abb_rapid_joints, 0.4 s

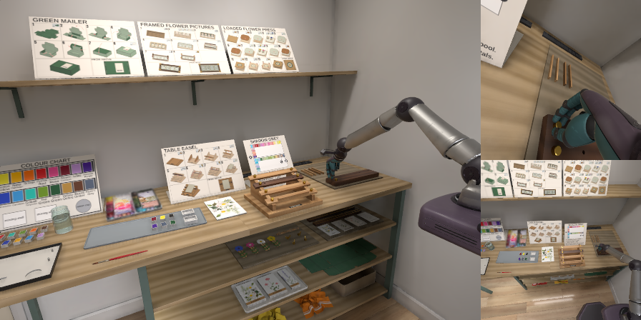R joints 11 61 18 65 -57 28 57, 763 -38 51, 0 0 -100, 94 -33 0, 7, tips 15 34 125, 24 55 125, 7 56 126, -10 40 66, -21 39 59. Torso joints 690. Base. Camera -350 997 580, 88 -38 -27, -40 -91 -4
MoveAbsJ [11.0,61.5,18.2,64.8,-56.6,28.2,57.1], vmax, fine, tool0;
g_MoveTo 6.8;
Set_thumb [14.6,33.6,125.4];
Set_index [23.7,54.6,125.4];
Set_middle [6.6,56.4,125.8];
Set_ring [-9.8,40.4,66.0];
Set_little [-21.5,38.9,59.4];
Set_torso [689.6];
Set_base [0.0,0.0,0.0];

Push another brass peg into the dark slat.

MoveAbsJ [11.5,60.7,19.1,65.1,-56.8,28.9,56.9], vmax, fine, tool0;
g_MoveTo 0.0;
Set_thumb [16.6,50.6,120.4];
Set_index [22.7,49.6,123.4];
Set_middle [5.6,48.4,122.8];
Set_ring [-9.7,40.3,60.8];
Set_little [-19.9,39.0,54.1];
Set_base [0.2,0.0,0.0];
